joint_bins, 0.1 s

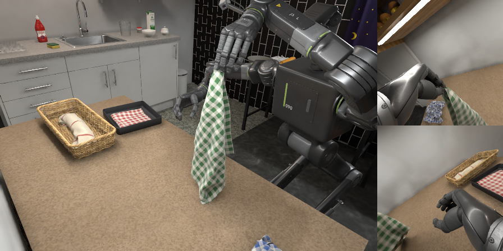R joints 63 72 -57 133 28 -46 131, 515 -182 161, 45 77 -45, 87 -50 0, 29, tips 15 25 124, 21 69 126, 4 69 125, -12 70 121, -28 72 109. L joints 131 13 -76 84 56 -115 90, 549 61 427, 40 6 -92, -75 -55 -36, 0, tips 14 -40 125, 21 -51 126, 4 -47 125, -12 -47 121, -28 -49 109. Torso joints 195. Base. Camera 913 572 603, -42 -76 -50, -89 46 4

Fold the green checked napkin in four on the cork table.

128 128 128 128 128 128 128 77 128 128 128 128 128 128 128 128 128 128 128 128 128 128 128 128 128 128 128 128 128 128 1 128 128 128 128 128 128 128 128 128 128 128 128 128 128 128 128 128 128 128
